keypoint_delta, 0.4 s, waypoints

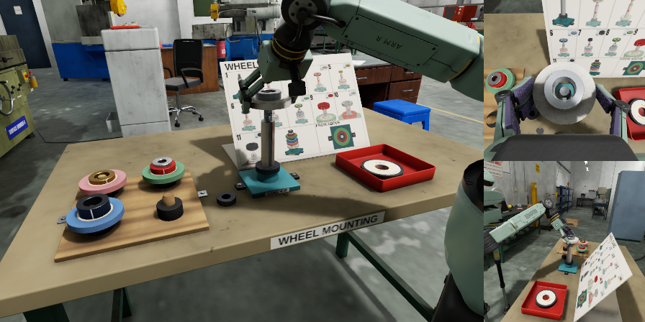R 54 163 654, -18 77 61, 96 0 28, 99. Base. Camera 359, -1 42 91, 100 3 0

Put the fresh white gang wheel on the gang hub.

R500599501509499502491499497
